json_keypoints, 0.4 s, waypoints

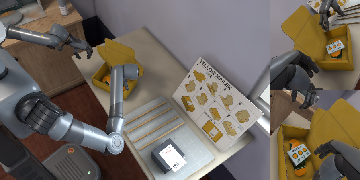R 558 -103 980, 2 0 -100, 51 86 1, 96, tips 17 -11 122, 29 104 124, 6 105 124, -13 40 67. L 493 188 1004, 1 0 -100, -82 57 -1, 36, tips 16 -20 123, 26 -73 124, 6 -73 124, -15 -73 121. Base. Camera 21 -731 2019, 41 42 -81, 71 -70 0
{"right": {"points": [556.4, -103.0, 1100.4, 528.4, -152.8, 980.0, 587.9, -53.2, 980.9], "thumb": [17.2, -11.2, 121.9], "index": [28.9, 104.1, 124.0], "middle": [5.6, 104.8, 124.3], "ring": [-13.1, 40.4, 66.7]}, "left": {"points": [491.7, 188.2, 1123.9, 469.7, 204.1, 1003.7, 515.8, 171.9, 1004.1], "thumb": [16.4, -20.3, 123.4], "index": [25.9, -73.1, 124.4], "middle": [5.6, -73.1, 124.1], "ring": [-14.9, -73.1, 120.8]}, "base": [0.0, 0.0, 0.000]}

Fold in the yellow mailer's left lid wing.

{"right": {"points": [557.3, -120.7, 1101.0, 532.3, -172.2, 980.6, 585.7, -69.2, 981.4], "thumb": [17.3, -11.0, 121.9], "index": [29.0, 104.3, 124.7], "middle": [5.6, 105.5, 124.6], "ring": [-13.2, 40.2, 66.3]}, "left": {"points": [491.3, 188.2, 1123.9, 469.7, 204.0, 1003.7, 515.1, 172.2, 1004.1], "index": [25.7, -73.1, 124.3], "middle": [5.6, -73.2, 124.1], "ring": [-14.5, -72.2, 120.4]}, "base": [0.0, 0.0, 0.001]}
